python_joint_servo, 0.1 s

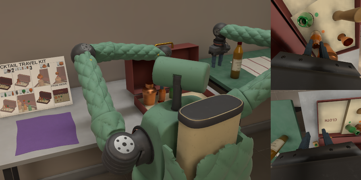R joints 32 123 -23 119 120 -87 12, 453 -636 240, 0 0 -100, 0 100 0, 40. L joints 116 -5 -100 92 -65 78 -45, 578 -336 125, 0 0 -100, -67 74 0, 23. Torso joints 448. Base. Camera -773 709 956, 75 -48 -45, -54 -84 0
right.servo_j([0.555, 2.150, -0.404, 2.068, 2.097, -1.521, 0.213])
right.gripper.move(0.040)
left.servo_j([2.019, -0.080, -1.738, 1.614, -1.129, 1.365, -0.794])
left.gripper.move(0.023)
torso.move(0.448)
base.move(0.000, 0.000, 0.000)

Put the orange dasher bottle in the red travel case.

left.servo_j([2.013, -0.081, -1.742, 1.616, -1.134, 1.359, -0.791])
left.gripper.move(0.000)
